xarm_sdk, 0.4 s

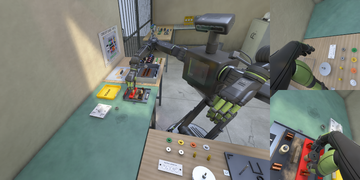R 477 -277 931, 1 -1 -100, 76 65 0, 35, tips 15 22 124, 24 72 125, 6 72 125, -10 40 66, -21 40 59. L 336 372 1172, 0 0 -100, -100 0 0, 96, tips 15 12 123, 21 -106 124, 4 -106 125, -13 -107 122, -28 -104 102. Base. Camera 737 584 1537, -25 -78 -58, -93 36 -8
right.set_servo_cartesian([477.3, -277.4, 930.5, -179.9, 0.7, 130.2])
right.set_gripper_position(308)
right.move_thumb(15.2, 21.9, 124.4)
right.move_index(24.1, 72.0, 125.3)
right.move_middle(6.3, 71.5, 125.1)
right.move_ring(-10.2, 40.0, 65.7)
right.move_little(-21.3, 39.8, 58.9)
left.set_servo_cartesian([336.4, 371.6, 1171.9, 179.9, -0.1, -90.0])
left.set_gripper_position(850)
left.move_thumb(15.1, 12.0, 123.1)
left.move_index(21.1, -105.7, 124.2)
left.move_middle(4.0, -106.2, 125.3)
left.move_ring(-12.5, -106.9, 121.5)
left.move_little(-28.1, -104.4, 102.2)
base.move(0.0, 0.0, 0.0)

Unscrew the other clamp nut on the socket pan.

right.set_servo_cartesian([477.1, -275.3, 930.8, -180.1, 0.2, 98.7])
right.move_thumb(15.5, 22.2, 124.4)
right.move_index(24.1, 72.1, 125.3)
right.move_middle(6.3, 72.3, 125.1)
right.move_ring(-10.3, 39.7, 65.8)
right.move_little(-21.5, 38.8, 59.8)
left.set_servo_cartesian([336.4, 371.5, 1171.8, 179.9, -0.1, -90.0])
